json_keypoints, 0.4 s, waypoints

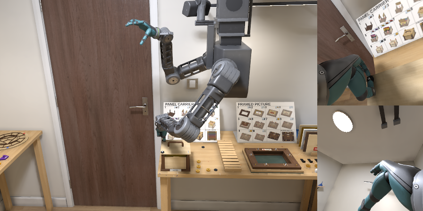R 503 91 834, 53 77 -34, 48 6 88, 96, tips 15 -12 123, 21 106 124, 4 106 125, -13 107 122. L 385 -55 125, -4 -1 -100, -30 96 0, 7, tips 17 -30 107, 18 -61 109, 6 -45 64, -10 -42 57. Base. Camera 210 1599 992, 11 -93 -35, -99 -11 -3
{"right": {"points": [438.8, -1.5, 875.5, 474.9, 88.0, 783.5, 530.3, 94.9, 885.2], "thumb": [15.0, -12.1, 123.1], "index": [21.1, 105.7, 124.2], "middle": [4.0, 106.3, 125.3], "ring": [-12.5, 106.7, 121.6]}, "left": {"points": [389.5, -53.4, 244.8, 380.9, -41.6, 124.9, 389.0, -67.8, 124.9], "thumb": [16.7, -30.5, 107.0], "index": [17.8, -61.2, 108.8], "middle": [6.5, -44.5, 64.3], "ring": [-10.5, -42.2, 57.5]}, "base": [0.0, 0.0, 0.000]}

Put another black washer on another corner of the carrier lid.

{"right": {"thumb": [14.9, -12.0, 123.1]}, "left": {"points": [389.2, -53.6, 244.6, 379.7, -37.9, 124.7, 390.1, -71.5, 124.7], "thumb": [16.2, -24.9, 106.9], "index": [16.9, -68.3, 108.8], "middle": [6.5, -44.1, 65.7], "ring": [-10.4, -41.7, 58.9]}, "base": [-0.1, 0.0, 0.000]}
